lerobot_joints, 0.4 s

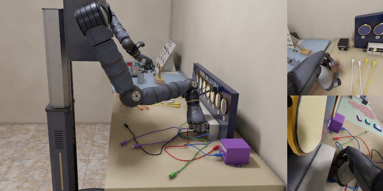R joints 24 3 -31 75 -16 -100 127, 544 -166 13, 25 12 -96, -10 -98 -15, 1, tips 16 35 106, 19 56 109, 6 45 62, -10 43 56, -22 42 51. L joints 25 100 -75 139 0 -49 136, 346 379 165, 22 -26 -94, -77 -64 0, 12, tips 17 -28 106, 18 -66 108, 6 -43 74, -10 -40 66, -21 -39 60. Torso joints 825. Base. Camera 186 -1346 558, 7 95 -30, 100 -7 2
{"right_j1.pos": 24.0, "right_j2.pos": 3.0, "right_j3.pos": -31.1, "right_j4.pos": 74.6, "right_j5.pos": -15.6, "right_j6.pos": -100.4, "right_j7.pos": 126.5, "right_grip.pos": 1, "right_thumb_x.pos": 15.8, "right_thumb_y.pos": 34.9, "right_thumb_z.pos": 106.2, "right_index_x.pos": 18.8, "right_index_y.pos": 56.3, "right_index_z.pos": 108.6, "right_middle_x.pos": 6.2, "right_middle_y.pos": 44.5, "right_middle_z.pos": 62.5, "right_ring_x.pos": -9.7, "right_ring_y.pos": 43.0, "right_ring_z.pos": 55.5, "right_little_x.pos": -21.9, "right_little_y.pos": 42.1, "right_little_z.pos": 50.5, "left_j1.pos": 25.0, "left_j2.pos": 100.0, "left_j3.pos": -74.9, "left_j4.pos": 138.7, "left_j5.pos": -0.1, "left_j6.pos": -49.3, "left_j7.pos": 135.7, "left_grip.pos": 12, "left_thumb_x.pos": 17.4, "left_thumb_y.pos": -28.0, "left_thumb_z.pos": 106.2, "left_index_x.pos": 17.6, "left_index_y.pos": -66.0, "left_index_z.pos": 107.8, "left_middle_x.pos": 6.2, "left_middle_y.pos": -43.4, "left_middle_z.pos": 74.3, "left_ring_x.pos": -9.7, "left_ring_y.pos": -40.3, "left_ring_z.pos": 66.2, "left_little_x.pos": -21.1, "left_little_y.pos": -38.9, "left_little_z.pos": 60.1, "t1.pos": 824.7, "forward.pos": 0.0, "left.pos": 0.0, "turn_left.pos": 0.0}

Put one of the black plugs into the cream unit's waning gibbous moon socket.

{"right_j1.pos": 27.1, "right_j2.pos": 1.8, "right_j3.pos": -30.5, "right_j4.pos": 69.4, "right_j5.pos": -15.7, "right_j6.pos": -98.5, "right_j7.pos": 126.6, "right_grip.pos": 0, "right_thumb_x.pos": 21.8, "right_thumb_y.pos": 58.7, "right_thumb_z.pos": 90.2, "right_index_x.pos": 24.6, "right_index_y.pos": 33.3, "right_index_z.pos": 89.5, "right_middle_x.pos": 6.2, "right_middle_y.pos": 44.6, "right_middle_z.pos": 62.5, "right_ring_x.pos": -9.8, "right_ring_y.pos": 42.7, "right_ring_z.pos": 55.7, "right_little_x.pos": -21.3, "right_little_y.pos": 41.3, "right_little_z.pos": 51.0, "left_j1.pos": 25.1, "left_j2.pos": 99.6, "left_j3.pos": -74.5, "left_j4.pos": 138.4, "left_j5.pos": 0.7, "left_j6.pos": -49.3, "left_j7.pos": 135.0, "left_grip.pos": 13, "left_thumb_x.pos": 17.1, "left_thumb_y.pos": -27.5, "left_thumb_z.pos": 106.9, "left_index_x.pos": 17.6, "left_index_y.pos": -66.1, "left_index_z.pos": 107.9, "left_middle_x.pos": 6.1, "left_middle_y.pos": -43.5, "left_middle_z.pos": 74.4, "left_ring_x.pos": -9.7, "left_ring_y.pos": -40.3, "left_ring_z.pos": 66.2, "left_little_x.pos": -20.9, "left_little_y.pos": -38.9, "left_little_z.pos": 60.2, "t1.pos": 824.7, "forward.pos": 0.0, "left.pos": 0.0, "turn_left.pos": 0.0}
